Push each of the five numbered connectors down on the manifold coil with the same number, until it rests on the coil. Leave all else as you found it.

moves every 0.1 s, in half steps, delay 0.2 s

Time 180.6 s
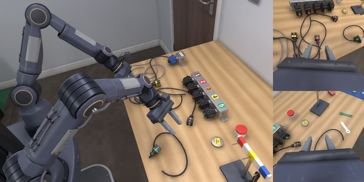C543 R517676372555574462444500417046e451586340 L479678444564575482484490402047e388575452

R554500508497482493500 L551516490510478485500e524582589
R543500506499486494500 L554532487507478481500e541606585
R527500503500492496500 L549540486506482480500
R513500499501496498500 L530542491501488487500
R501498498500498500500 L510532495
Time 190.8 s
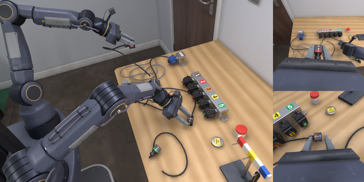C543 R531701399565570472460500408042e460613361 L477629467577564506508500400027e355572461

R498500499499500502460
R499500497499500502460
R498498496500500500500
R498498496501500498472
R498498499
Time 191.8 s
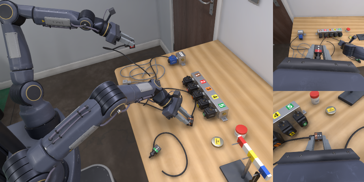C543 R531700399565570472460500408027e460613361 L477629467577564506508500400027e355572461

R498462499
R499476497
R499488497
hold
hold
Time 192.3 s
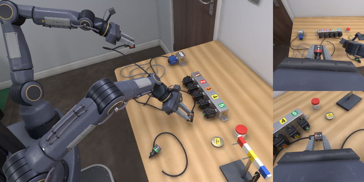C543 R531692399565571472460500408027e459608359 L477629467577564506508500400027e355572461

R492492495
R481484488
R464468479
R447454471500498500500
R438438467
R442428465
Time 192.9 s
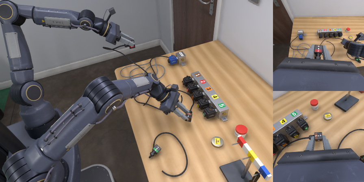C543 R527689397565570472460500408027e457604357 L477629467577564506508500400027e355572461

R451416466500498500500
R459404464500494500500
R472400466500490500500
R485394464500488500500
R492394464499486502500
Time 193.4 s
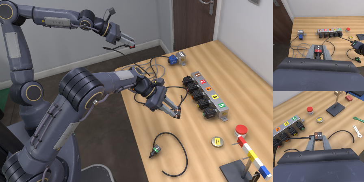C543 R514670389566570474463500407027e448585345 L477629467577564506508500400027e355572461

R494396465499484502500
R492394464500484500500
R491392466501484498500
R491394466500486500500
R491394466500486500500
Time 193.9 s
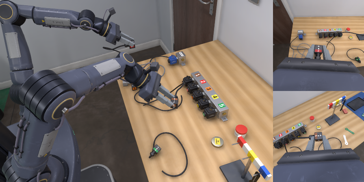C543 R511643381569570483476500403027e437572327 L477629467577564506508500400027e356572461

R492394464500484500500
R491392466500484500500
R493398467500486500500
R493404470500486500500
R493430477500490500500
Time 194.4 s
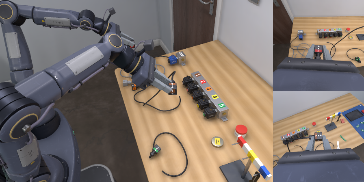C543 R509616372571570492490500401027e425565312 L477629466577564506508500400027e356572461

R494454484500494500500
R497482493
hold
hold
hold
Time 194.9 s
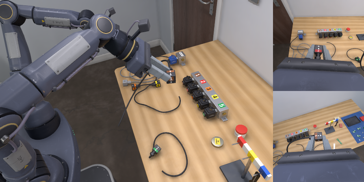C543 R508600367571571498497499400027e420564306 L477629466577564506508500400027e356572461

hold
hold
hold
hold
hold
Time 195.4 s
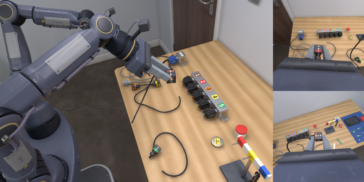C543 R508601367571570497497499400027e420564306 L477629466577564506508500400027e356572461

hold
hold
hold
hold
hold
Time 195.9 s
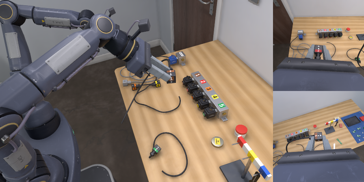C543 R508601367571570497497499400027e420564306 L477629466577564506508500400027e356572461

hold
hold
hold
hold
hold
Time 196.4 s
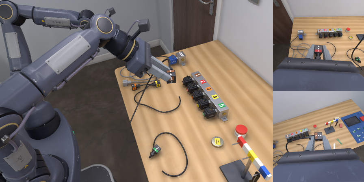C543 R508601367571570497497499400027e420564306 L477629466577564506508500400027e356572461

hold
hold
hold
hold
hold
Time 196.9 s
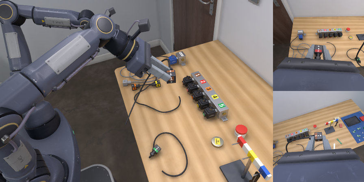C543 R508601367571570497497499400027e420564306 L477629466577564506508500400027e356572461

hold
hold
hold
hold
hold
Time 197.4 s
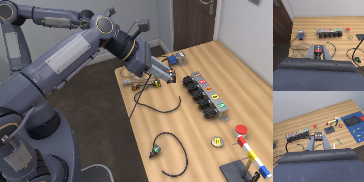C543 R508601367571570497497499400027e420564306 L477629466577564506508500400027e356572461

hold
hold
hold
hold
hold
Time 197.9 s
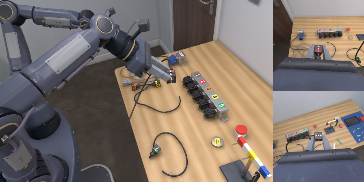C543 R508601367571570497497499400027e420564306 L477629466577564506508500400027e356572461

hold
hold
hold
hold
hold
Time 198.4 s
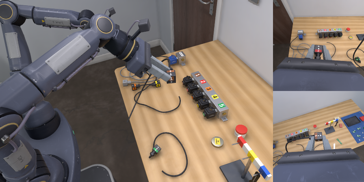C543 R508601367571570497497499400027e420564306 L477629466577564506508500400027e356572461

hold
hold
hold
hold
hold
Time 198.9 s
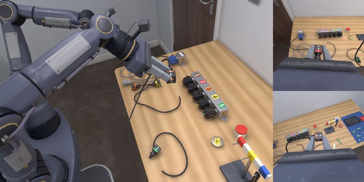C543 R508601367571570497497499400027e420564306 L477629466577564506508500400027e356572461

hold
hold
hold
hold
R497508505
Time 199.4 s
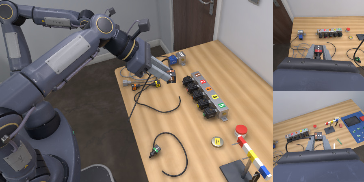C543 R508601367571570497497499400027e420564306 L477629466577564506508500400027e356572461

R496522514
R495546535500498500500
R494570551
R490584560
R490588565
R491586563
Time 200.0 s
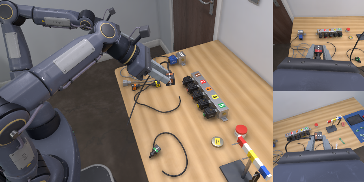C543 R508609374571571498498499400027e423565310 L477629466577564506508500400027e356572461

R491590563
R492592554501498498500
R491594547503494499500
R491602532502492501500
R491604518500490500500
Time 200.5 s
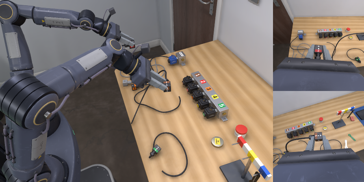C543 R506636391571570498498499400027e435570325 L477629467577564506508500400027e356572461

R492608509500488500500
R492610509500486500500
R493608507502488501500
R493608507502488501500
R493608507500488500500
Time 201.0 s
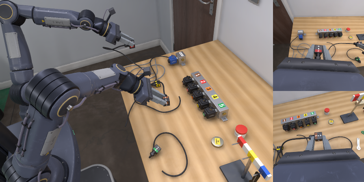C543 R504661396571570505507499400027e441575332 L477629467577564506508500400027e356572461

R493608507500488500500
R493598507500490500500
R495584504500492500500
R496568502
R498548499
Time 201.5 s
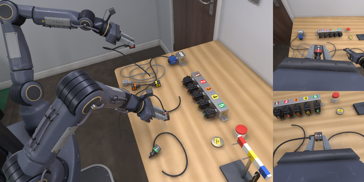C543 R503688398570571512517500401027e451586343 L477629467577564506508500400027e356572461

R498528499
R499514497
hold
hold
hold
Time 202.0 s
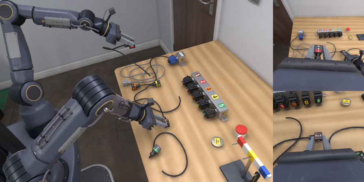C543 R503700399570571513519499402027e456594347 L477629467577564506508500400027e355572461

R498498499501500498519
hold
hold
hold
hold
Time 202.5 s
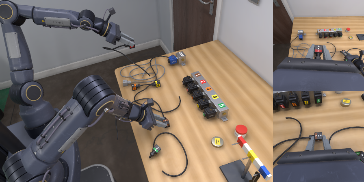C543 R503700399570570513519500402034e456594347 L477629467577564506508500400027e355572461

hold
R499496497
R497490498
R493472496 L500498493
R489446495 L503496481
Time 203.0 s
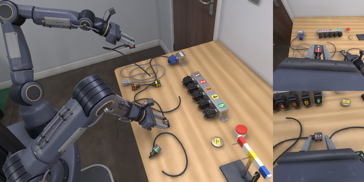C543 R503700399570570513519500402046e456594347 L477629467577564506508500400027e355572461

R488422490 L512494455500498500500
R487406480500498500500 L521490426500496500500
R490398467 L530488401503496499500
R495396456500496500500 L531490392503496499500
R496396450 L535494389503496499500
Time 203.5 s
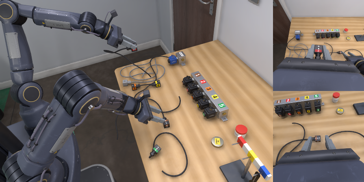C543 R500683396570570514520500402046e449584340 L480628456577564507509500400027e359570459

R497398446499496502500 L537496391504494500500
R496408440499496502500 L541500395504494500500
R496420429500494500500 L546508394506494502500
R496446414500494500500 L554522409509494501500
R494474401500492500500 L558540428512494500500
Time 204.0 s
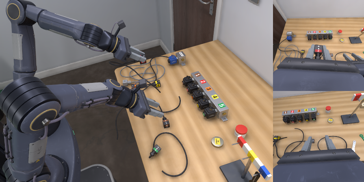C543 R499658382569570516523500403046e433569319 L490628428576564513513504401027e374569452

R493490391500492500500 L563560457512494500500
R492498386500492500500 L564576486513494501500
R491502388500492500500 L559584519515494502500
R491504388500492500500 L552588541515496502500
R490504404500492500500 L541576547513496501500
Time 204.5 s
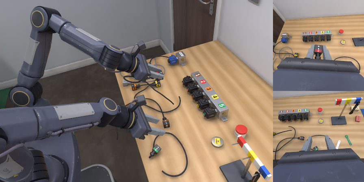C543 R498653356568570521530500405046e416564301 L506642416574563524519515403027e399577443

R495502437 L524550537
R495500459499496502500 L513534527504498500500
R496498469 L510526525504498500500
R496498469 L509526523504500500500
R494498468500498500500 L512524522504500500500
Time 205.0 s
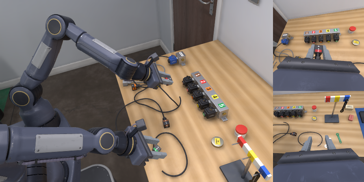C543 R497654337566571525535500406046e404563294 L515657424572562531521523405027e410586441

R495496471500496500500 L510526521504498500500
R496496476 L511528524504498500500
R498496485 L512530526506498502500
R498494489498498499500 L513532527
R498494489e495504490 L513532527506498502500e518530509
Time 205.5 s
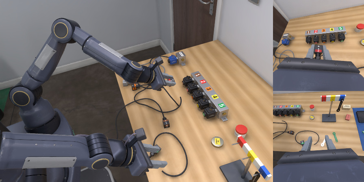C543 R496653330566571526536500407046e400563293 L518664430571561534522527406027e414590441

R498496489e498506485 L515534533506498502500e521532508
L523550546509498501500
L533564559512498500500
L546560558511498502500
L556536546
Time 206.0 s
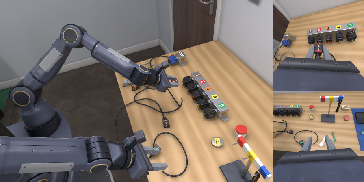C543 R496653328566571526537500407046e399564291 L525677441569560540523535409027e422601443

L561510532
R496498500 L563498521495500497500
L558494513483500494500
L552496512472500492500
L536498507462500490500
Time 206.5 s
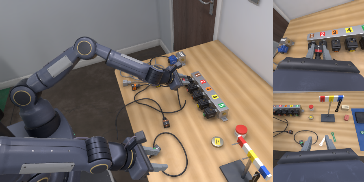C543 R496653328566571526537499407046e399564291 L539682449569560541524535409027e428613442

L522500502456500486500
L509498501464502489500
L503498499478502493500
hold
L498498499497500498500
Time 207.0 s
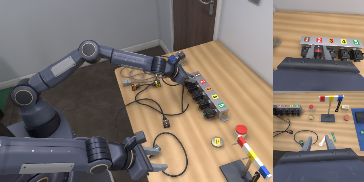C543 R496653328566571526537499407046e399564291 L546682450574564521525503403027e428622448

hold
L497498501
hold
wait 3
R495498504
hold
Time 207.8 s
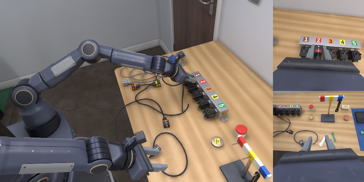C543 R496653328566571526537499407046e399564291 L546682450575563519525500403027e428623450

hold
hold
L500500500
L502502501500498500500
L502506501
L500508500
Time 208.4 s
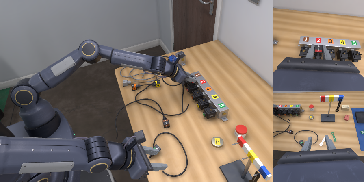C543 R496653328566571526537499407046e399564291 L547683450575563519525500403027e428623450

L499508502
L499508502500500500500
L497514501
L498520499
L497526501
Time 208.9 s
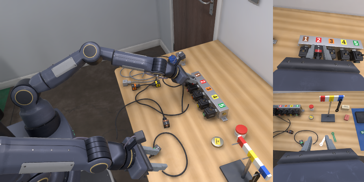C543 R496653328566571526537499407046e399564291 L547685450574564520526500403027e429625449

R499498502 L497534501
L497536501
L497536501
L497524501
L497512501
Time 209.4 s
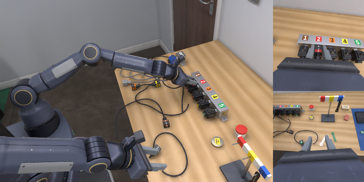C543 R496652328566571526537499407046e399563291 L547688450576562520525500403027e429627448

L497504501
L496496500
L496494500
hold
hold
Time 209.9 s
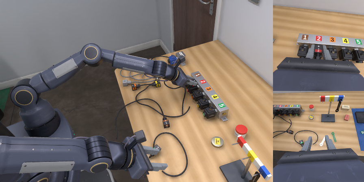C543 R496653328566571526537499407046e399564291 L547688450575563520525500403027e429627449

L497494501502500501519
hold
hold
L496494500500500500500
hold
